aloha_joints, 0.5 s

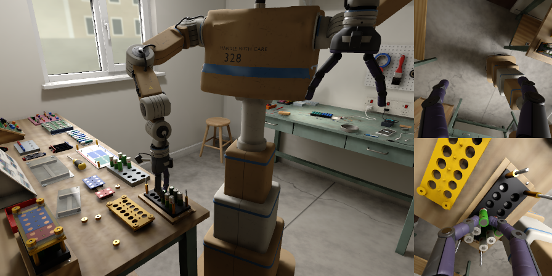R joints 74 14 -119 69 -55 -4 -46, 392 -196 866, -1 0 -100, -97 -26 1, 12, tips 0 -13 146, 0 15 146. L joints 134 40 -116 108 -83 32 -117, 362 305 1242, 0 0 -100, 0 -100 0, 126, tips 0 75 146, 0 -74 147. Torso joints 670. Base. Camera 1022 276 1371, -84 -40 -36, -43 90 0
[2.343, 0.690, -2.029, 1.894, -1.457, 0.563, -2.041, 1.00, 0.000, 0.075, 0.146, 0.000, -0.074, 0.147, 1.290, 0.236, -2.073, 1.208, -0.956, -0.063, -0.811, 0.09, 0.000, -0.013, 0.146, 0.000, 0.015, 0.146, 0.670, 0.000, 0.000, 0.000]

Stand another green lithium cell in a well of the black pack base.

[2.342, 0.689, -2.030, 1.892, -1.457, 0.563, -2.042, 1.00, 0.000, 0.075, 0.146, 0.000, -0.074, 0.147, 1.303, 0.243, -2.066, 1.227, -0.970, -0.063, -0.799, 0.15, 0.000, -0.017, 0.146, 0.000, 0.019, 0.146, 0.670, 0.000, 0.000, 0.000]
